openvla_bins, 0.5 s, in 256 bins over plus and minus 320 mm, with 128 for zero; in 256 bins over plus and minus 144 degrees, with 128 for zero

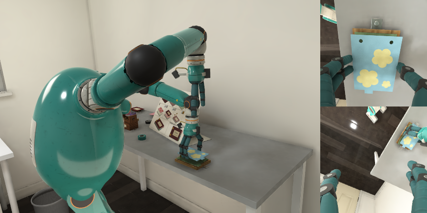R 128 3 850, 6 97 24, 28 -25 93, 126, tips 0 -75 146, 12 74 147, -12 74 147. L 149 214 1146, 3 97 22, 74 -18 65, 83, tips 0 52 145, 12 -48 147, -12 -47 147. Base. Camera 539, -6 -97 -24

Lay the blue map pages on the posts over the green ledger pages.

128 128 128 128 128 128 255 128 128 128 128 128 128 128 128 128 127 130 129 128 128 128 137 128 128 128 128 128 128 128 128 128 128 128 128
